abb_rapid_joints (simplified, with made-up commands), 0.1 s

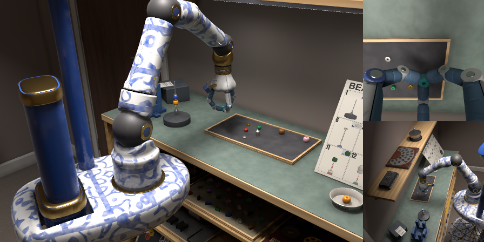R joints -28 25 -4 101 1 54 -55, 474 197 93, 1 0 -100, 18 98 0, 10, tips 0 -13 131, 12 6 132, -11 6 131. Torso joints 552. Base. Camera -231 -987 694, 37 83 -42, 90 -43 -5
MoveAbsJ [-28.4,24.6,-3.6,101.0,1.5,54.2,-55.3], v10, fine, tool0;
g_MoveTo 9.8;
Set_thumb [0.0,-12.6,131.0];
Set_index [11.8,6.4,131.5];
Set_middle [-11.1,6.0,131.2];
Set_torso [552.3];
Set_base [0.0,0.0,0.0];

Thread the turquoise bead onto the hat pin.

MoveAbsJ [-32.9,22.5,-2.4,99.0,0.8,58.6,-49.4], v300, fine, tool0;
g_MoveTo 0.0;
Set_thumb [0.0,-6.9,127.4];
Set_index [2.6,1.3,124.9];
Set_middle [-2.3,1.2,124.7];
